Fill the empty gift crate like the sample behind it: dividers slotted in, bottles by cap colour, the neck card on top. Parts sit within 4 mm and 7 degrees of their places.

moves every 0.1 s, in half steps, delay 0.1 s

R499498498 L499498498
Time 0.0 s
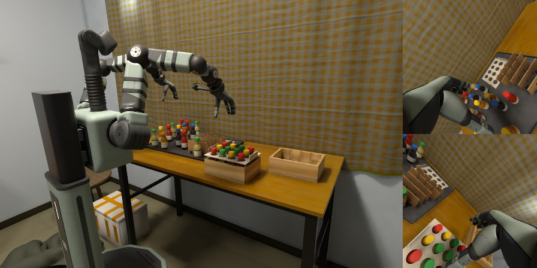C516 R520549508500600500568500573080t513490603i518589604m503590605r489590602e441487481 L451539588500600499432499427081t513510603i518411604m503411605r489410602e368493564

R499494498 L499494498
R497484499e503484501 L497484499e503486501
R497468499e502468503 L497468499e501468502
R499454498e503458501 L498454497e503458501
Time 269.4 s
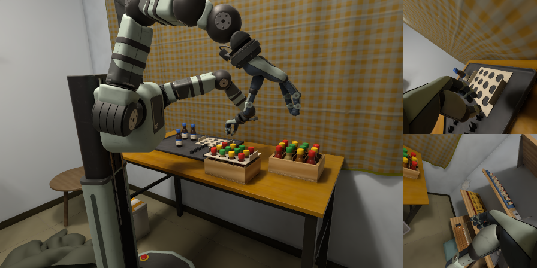C516 R537523378500600500600500492080t513490603i518589604m503590605r489590602e462459420 L535594590480596517570526433013t512474604i519448605m505448605r492466555e520515526

L473520541504470500500
L483528523503482498500
L492530507
L497518499
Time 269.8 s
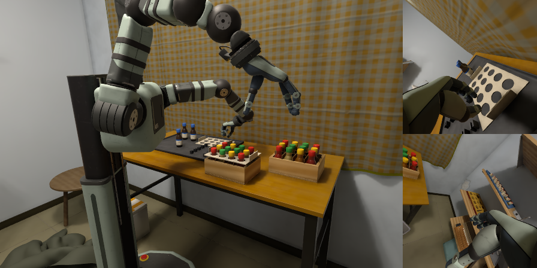C516 R537523378500600500600500492080t513490603i518589604m503590605r489590602e462459420 L531600596478596516579527445013t512474604i519448605m505448605r492466555e520524532

hold
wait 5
L496498498
L497500499
L500514500
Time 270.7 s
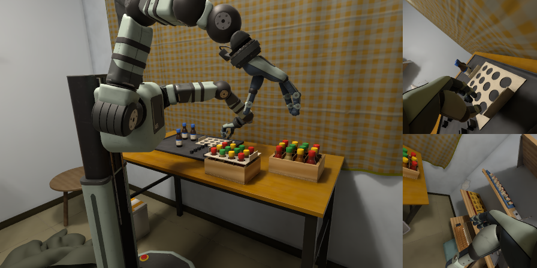C516 R537523378500600500600500492080t513490603i518589604m503590605r489590602e462459420 L531601596478596516579527445013t512474604i519448605m505448605r492466555e520525532

L502526499
L502532499
L502530499t500499500i500501500
L499524498t500496500i500504500m500504500
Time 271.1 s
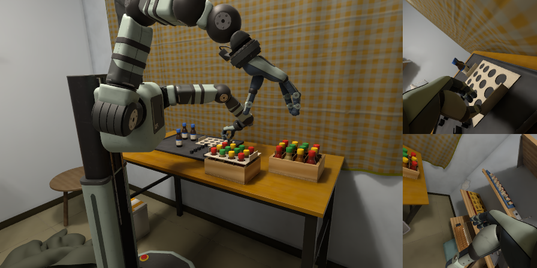C516 R537523378500600500600500492080t513490603i518589604m503590605r489590602e462459420 L532607596478596516579527445013t512474604i519448605m505448605r492466555e520531532

L496518498500500500500
L496510498t500496500i500504500
Lt500497500i500504500m500504500
Lt500497500i500504500
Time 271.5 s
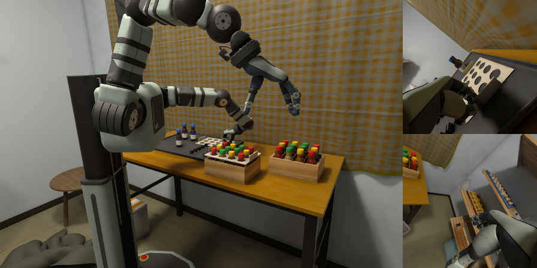C516 R537523378500600500600500492080t513490603i518589604m503590605r489590602e462459420 L532611596478596516579527445005t512469604i519453605m505451605r492466555e520534532

Lt500496500i500505500m500504500
Lt500501500i500502500m500504500
Li500500499m500502500
L497496499t501494498i499503498m500501499
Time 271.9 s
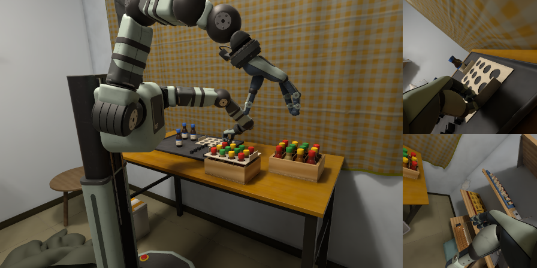C516 R537523378500600500600500492080t513490603i518589604m503590605r489590602e462459420 L532611596478596516579527445001t512469605i520455606m505455605r492466555e520534532

L497492499t501487496i499505498m500502498r500500498
L497478499t502484494i499507498m500504497
L497464499t501486495m500505497r500500497
L496456498t501488495m500506497
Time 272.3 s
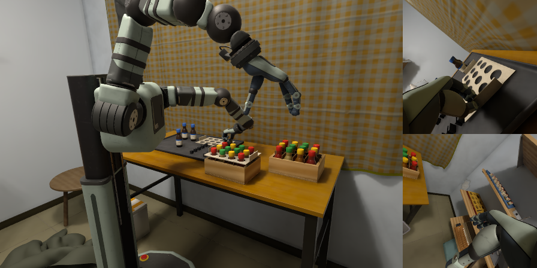C516 R537523378500600500600500492080t513490603i518589604m503590605r489590602e462459420 L532608596478596516579527445000t513466604i520456605m505454605r492466554e520530532

L500450496r500500498
L504440491r500500498
L507434484501502502500
L510444481501510502500t502488496r500500498
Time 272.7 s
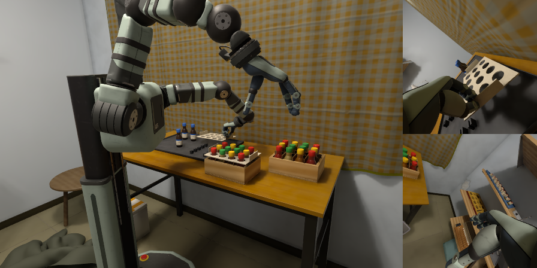C516 R537523378500600500600500492080t513490603i518589604m503590605r489590602e462459420 L533596595478596516578527444000t512466604i521456605m506455605r492466551e520521529

L510460481500518500500
L510474478500526500500r500499498
L510480478500532500500
L512482477500536500500
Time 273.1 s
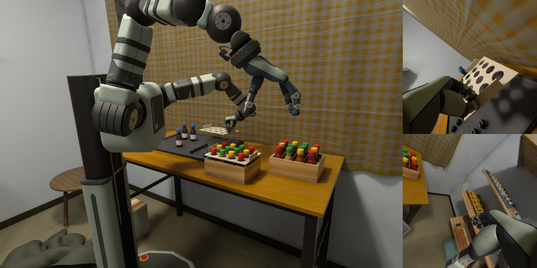C516 R537523378500600500600500492080t513490603i518589604m503590605r489590602e462459420 L536588591480596519569528433000t513467604i521456605m506455605r492465549e519510524

L514484476500536500500r500499498
L515488473500536500500
L516490472502536499500
L517490469502536499500e491472464
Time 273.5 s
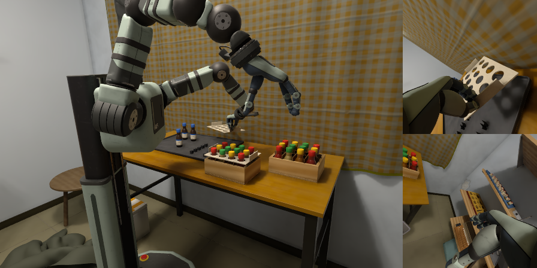C516 R537523378500600500600500492080t513490603i518589604m503590605r489590602e462459420 L540586586486596524547528416000t513467604i521456605m506455605r491464547e517501518

L517490469500536500500
L517490469500536500500
L519492468500536500500
L520492470500536500500
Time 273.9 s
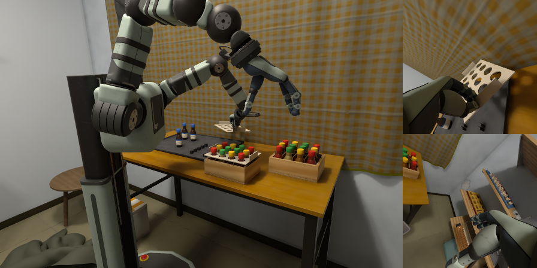C516 R537523377500600500600500492080t513490603i518589604m503590605r489590602e462459420 L544584579494596527522528407000t513467604i521455606m506456604r491464547e514495512

L518492471500536500500i497508497
L518492471500536500500
L520492470500538500500
L518492471500536500500
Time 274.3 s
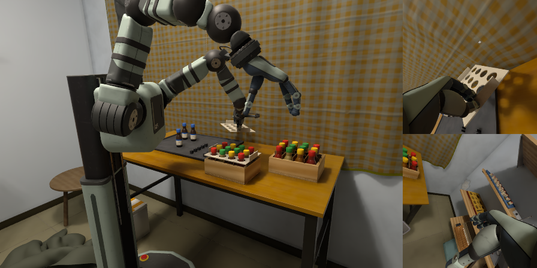C516 R537523377500600500600500492080t513490603i518589604m503590605r489590602e462459420 L549582573501596528495528404000t514467604i520454606m506456604r491464547e511490507

L517492469499536498500t501487495i498510496m499503499
L518490471499536498500
L518492471500536500500
L518492471500538500500
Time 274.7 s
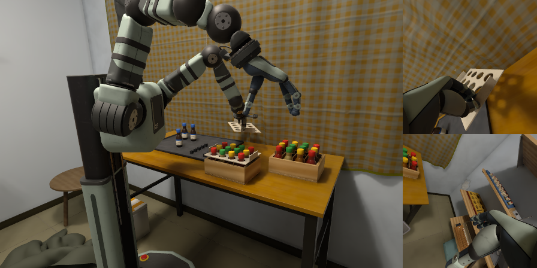C516 R537523377500600500600500492080t513490603i518589604m503590605r489590602e462459420 L554581566509596526469528409000t515467604i519454606m505458604r491464547e508486505

L518492471500538500500t499487495m500500499
L518492471500536500500
L518492471500536500500
L521490472499536498500
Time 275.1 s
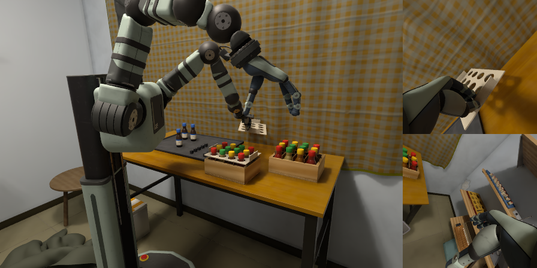C516 R537523377500600500600500492080t513490603i518589604m503590605r489590602e462459420 L559579559516596523445528421000t513466604i519455606m505455604r491464547e506483505

L519492473499536498500i499507497m500506498
L518492471500536500500
L518492471500536500500
L518492471500536500500
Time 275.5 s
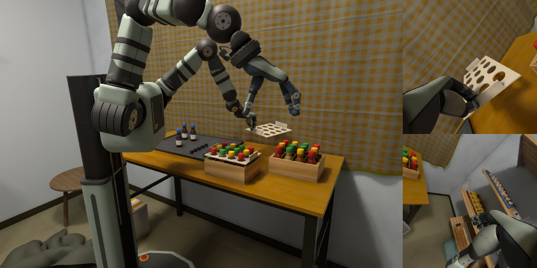C516 R537523377500600500600500492080t513490603i518589604m503590605r489590602e462459420 L564578553521596517425528440000t512466604i520456605m506454605r491464547e503479508

L519492473500536500500
L519492473499536498500
L519492473499536498500m499507496
L518492471500536500500
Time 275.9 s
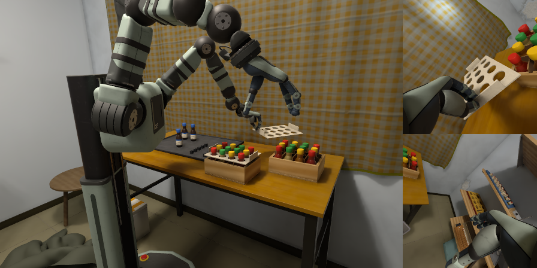C516 R537523377500600501600500492080t513490603i518589604m503590605r489590602e462459420 L569576546526596511412528463000t512466604i520456605m506454605r491464547e502477515

L518492471500536500500
L521492472500536500500
L519492473500536500500
L518492471500536500500
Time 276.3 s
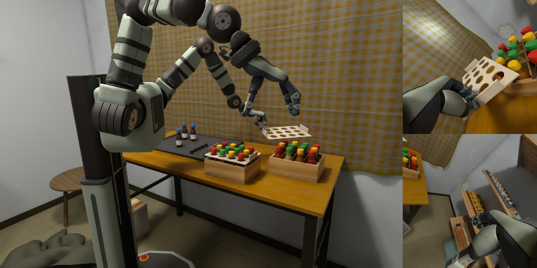C516 R537523377500600500600500492080t513490603i518589604m503590605r489590602e462459420 L573575540528596504405528488000t512466604i520456605m505454605r491464547e501477521

L521490472499536498500
L521492472499538498500
L519492473500538500500
L519492473500536500500
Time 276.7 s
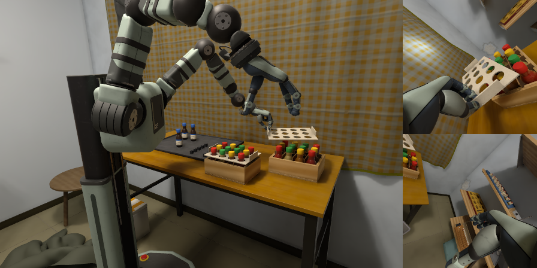C516 R537523378500600500600500492080t513490603i518589604m503590605r489590602e462459420 L578573533528596495405528516000t512466604i520456605m505454605r491464547e503480527

L520492470500536500500
L522490469500536500500
L520492470499534498500
L517498474499532498500
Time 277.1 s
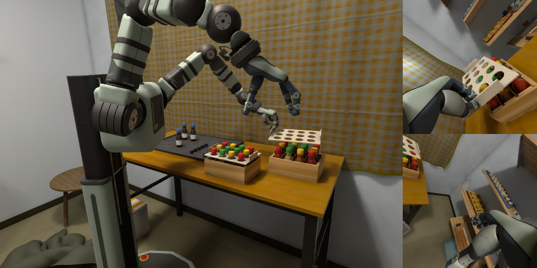C516 R537523378500600500600500492080t513490603i518589604m503590605r489590602e462459420 L583572526525596488413528542000t512466604i520456605m505454605r491464547e506485531

L514506480500530500500
L509516488500518500500
L502522492
L498514497
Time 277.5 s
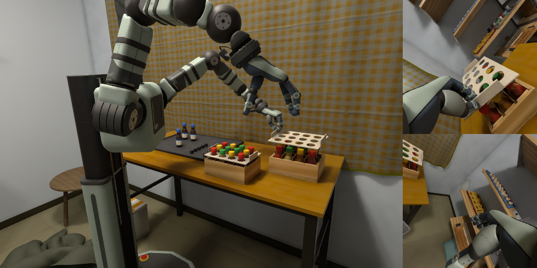C516 R537523378500600500600500492080t513490603i518589604m503590605r489590602e462459420 L586574523523596484422528556000t512466604i520456605m505454605r491464547e509491533

L497504499
hold
hold
hold
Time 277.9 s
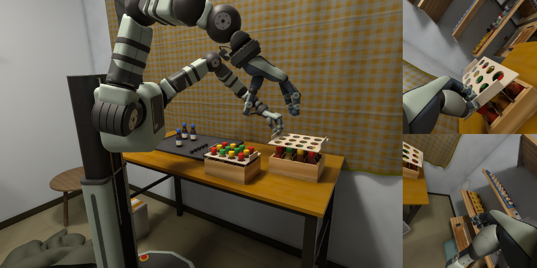C516 R537523378500600500600500492080t513490603i518589604m503590605r489590602e462459420 L586576522523596484422528556000t512466604i520456605m505454605r491464547e510492533

hold
hold
L498498497
hold
hold
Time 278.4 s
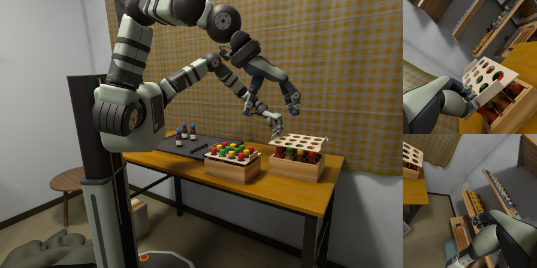C516 R537523378500600500600500492080t513490603i518589604m503590605r489590602e462459420 L586576522523596484422528556000t512466604i520456605m505454605r491464547e510492533

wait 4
L498504501495496503500
L497512502491490508500
L498514504489488509500
L497512502490490506500
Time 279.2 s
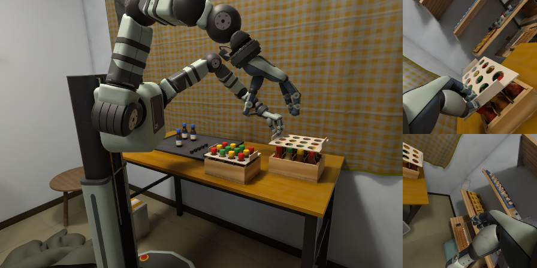C516 R537523378500600500600500492080t513490603i518589604m503590605r489590602e462459420 L586578522520596481418527551000t512466604i520456605m505454605r491464547e510494535

L497506502495494503500
hold
L497498499500500500500
hold
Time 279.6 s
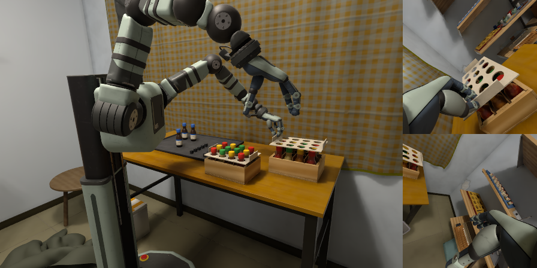C516 R537523378500600500600500492080t513490603i518589604m503590605r489590602e462459420 L586580523519596478416527547000t512466604i520456605m505455605r491464547e510494536

hold
L499500498500502500500
L499504498
L497510499
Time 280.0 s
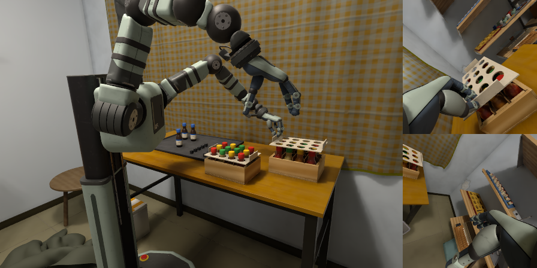C516 R537523378500600500600500492080t513490603i518589604m503590605r489590602e462459420 L586580523518596478416527547000t512466604i520456605m505455605r491464547e511495536

L497512499
L499514498
L499516498
L497518499
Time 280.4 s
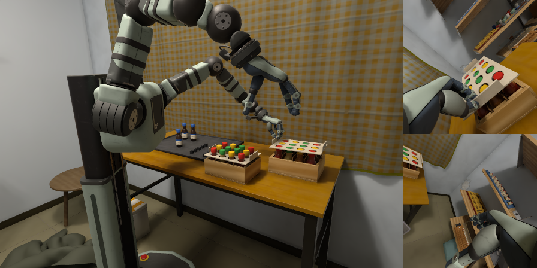C516 R537523378500600500600500492080t513490603i518589604m503590605r489590602e462459420 L586584523518596478416527547000t512466604i520456605m505455605r491464547e512498536

L497518499500500500500
L499518498
L499518498
L497510499
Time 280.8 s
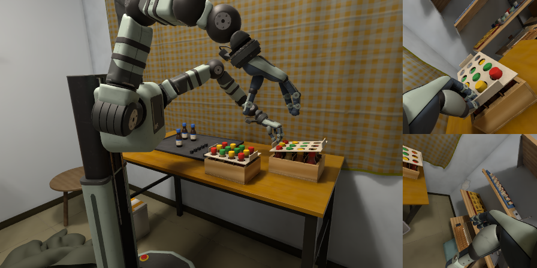C516 R537523378500600500600500492080t513490603i518589604m503590605r489590602e462459420 L586588523518596478416527547000t512467604i520456605m505455604r491464547e513501537

hold
hold
hold
hold
L496498498
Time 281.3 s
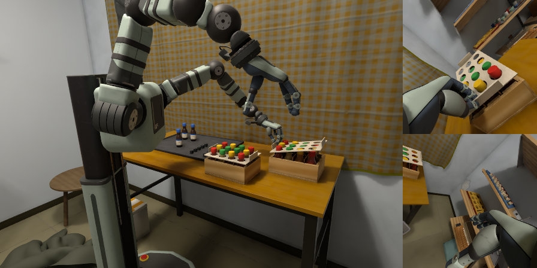C516 R537523378500600500600500492080t513490603i518589604m503590605r489590602e462459420 L586589523518596478416527547000t512467604i520456605m505455604r491464547e513501537

L495498499
hold
L496498500
hold
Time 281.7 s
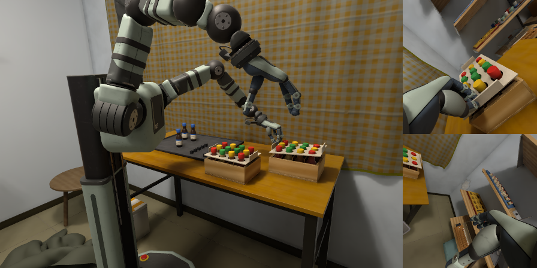C516 R537523378500600500600500492080t513490603i518589604m503590605r489590602e462459420 L585589523518596478416527547000t512466604i520456605m505455604r491464547e513501537

hold
hold
hold
hold
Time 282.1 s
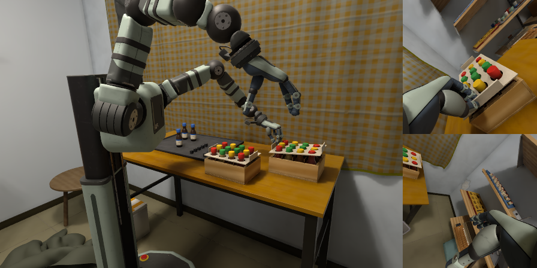C516 R537523378500600500600500492080t513490603i518589604m503590605r489590602e462459420 L585589523518596478416527547000t512466604i520456605m505455604r491464547e513501537

L501498497503502505500t503488495
L502498496506502510500
L502500496509502511500
L503500498508502509500
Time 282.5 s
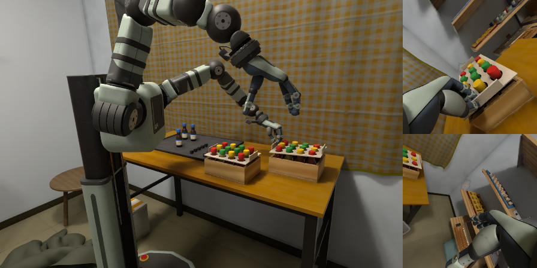C516 R537523378500600500600500492080t513490603i518589604m503590605r489590602e462459420 L586589523513597480415521549000t513467604i520456605m505455604r491464547e514500534

L501500497506500506500
L499498498
L497496499500500500500
hold
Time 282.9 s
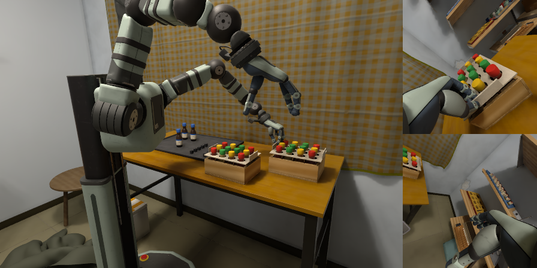C516 R537523378500600500600500492080t513490603i518589604m503590605r489590602e462459420 L586589523509598484415516550000t513467604i520456605m505455604r491464547e514500533

hold
hold
L497500499498502497500
L497500499499504494500t501491497i499505498m500504498
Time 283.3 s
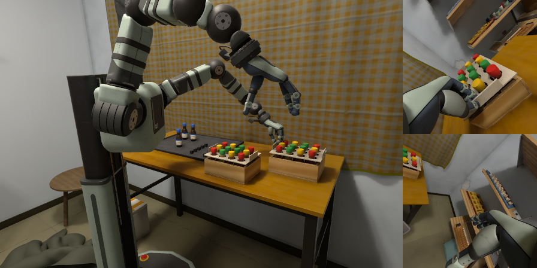C516 R537523377500600500600500492080t513490603i518589604m503590605r489590602e462459420 L586589523510598483415517551000t513467604i520456605m505455604r491464547e514501534

L497500499t500497499i500502499m500501499
L497502499t500501500i500499500m500499500
hold
Lt500501500i499499500m500499500
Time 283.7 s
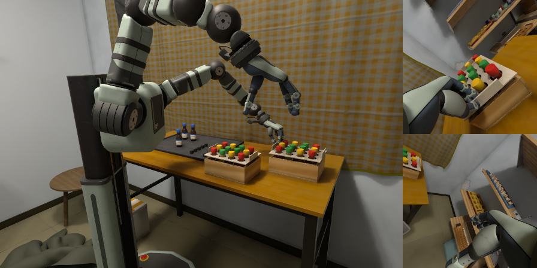C516 R537523378500600500600500492080t513490603i518589604m503590605r489590602e462459420 L586590523511598483416519551002t513468604i520455605m505454604r491464547e514501534

Lm500499500
Lt500503500i500497500m500497500
Lt500503500i500497500m500496500
hold
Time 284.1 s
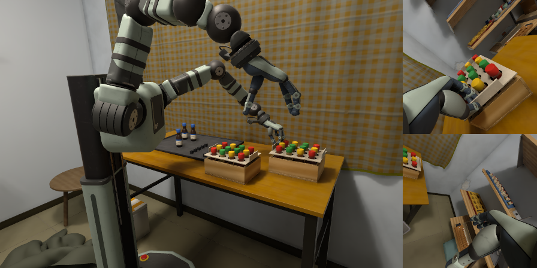C516 R537523378500600500600500492080t513490603i518589604m503590605r489590602e462459420 L586590523511598483416519551006t513471604i520452605m505451604r491464547e514501534

hold
Lt501500500
hold
hold
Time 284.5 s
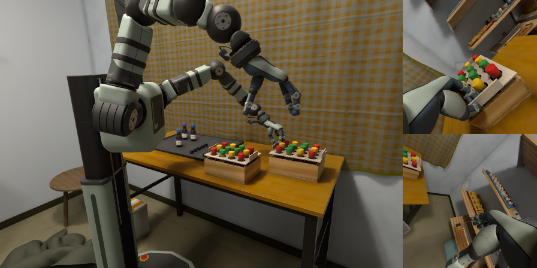C516 R537523378500600500600500492080t513490603i518589604m503590605r489590602e462459420 L586590523511598483416519551009t513472604i520451605m505450604r491464547e514501534

L497482499
L497464499
L496450498
L496438500t499501500i500497500m500499500r500501503
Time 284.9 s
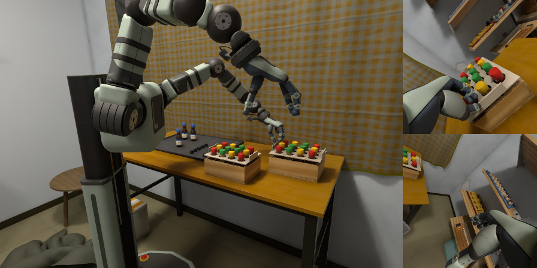C516 R537523378500600500600500492080t513490603i518589604m503590605r489590602e462459420 L586583523511598483416519551009t514471604i520451605m505449604r491464547e512497533

L492426509t499505500i500493500m500495501r500502505
L485420522t499509500i500490500m500492501r500502506
L471438546t500511500i500489500m500489500r500501505
L461462569t500511500i500489500m500490500r500500504
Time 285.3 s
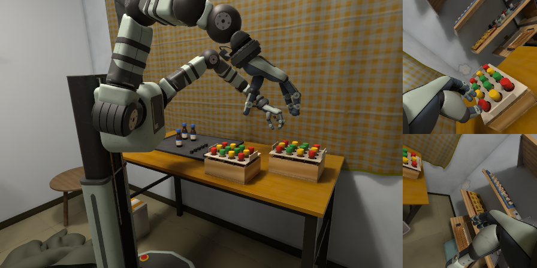C516 R537523377500600501600500492080t513490603i518589604m503590605r489590602e462459420 L583568528511598483416519551025t513479604i520442605m505441605r492467553e505487536

L456482580i500493500m500493500e479496540
L456494583
L459498577
L462498566
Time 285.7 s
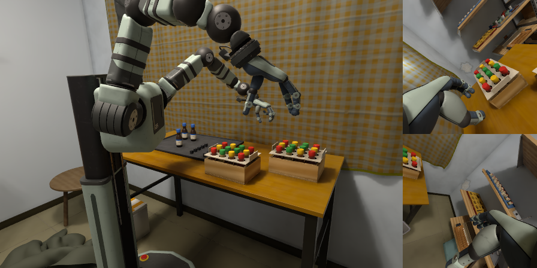C516 R537523378500600500600500492080t513490603i518589604m503590605r489590602e462459420 L574566546511598483416519551039t513486604i520435605m505435605r492466555e500486545

L469498550
L478498531
L489500513
hold
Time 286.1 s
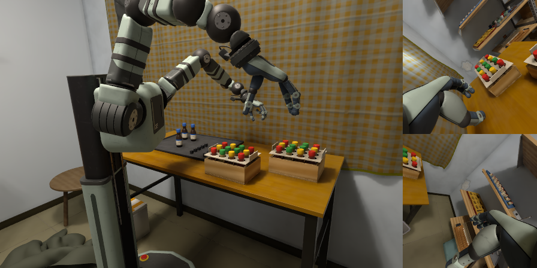C516 R537523378500600500600500492080t513490603i518589604m503590605r489590602e462459420 L569566554511598483416519551039t513487604i520435605m505435605r492466555e498487550

hold
hold
hold
hold
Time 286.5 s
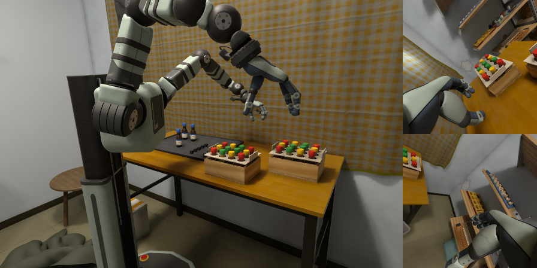C516 R537523378500600500600500492080t513490603i518589604m503590605r489590602e462459420 L569566554511598483416518551039t513487604i520435605m505435605r492466555e498487550

hold
hold
hold
hold
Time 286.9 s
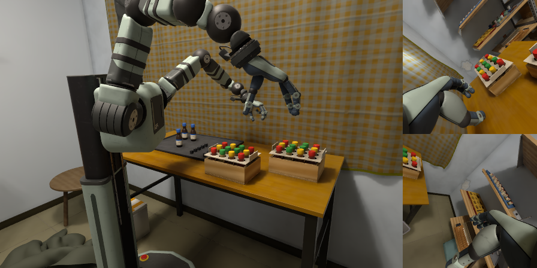C516 R537523378500600500600500492080t513490603i518589604m503590605r489590602e462459420 L569566554511598483416518551039t513487604i520435605m505435605r492466555e498487550

hold
hold
hold
hold
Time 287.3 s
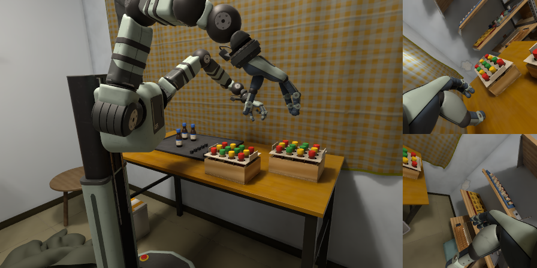C516 R537523378500600500600500492080t513490603i518589604m503590605r489590602e462459420 L569566554511598483416518551039t513487604i520435605m505435605r492466555e498487550

done
